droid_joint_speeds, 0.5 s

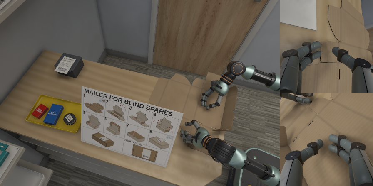R joints 45 -7 51 39 -78 47, 685 -2 27, 23 70 -67, 76 -56 -32, 10, tips 0 -15 145, 12 13 147, -12 12 145. L joints 37 4 66 33 -65 100, 742 175 30, 61 -42 -67, 5 -82 57, 23, tips 0 21 145, 12 -20 147, -12 -19 146. Torso joints 653. Base. Camera 806 591 905, 22 -49 -84, -90 -43 1

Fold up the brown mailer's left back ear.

[0.00, 0.00, 0.00, 0.00, 0.00, 0.00, 0.78, 0.000, 0.000, 0.000, 0.000, 0.000, 0.000, 0.000, 0.000, 0.000, 0.02, -0.06, 0.06, -0.08, -0.06, 0.07, 0.81, 0.000, 0.000, 0.000, 0.000, 0.000, 0.000, 0.000, 0.000, 0.000, 0.000, 0.000, 0.000, 0.000]
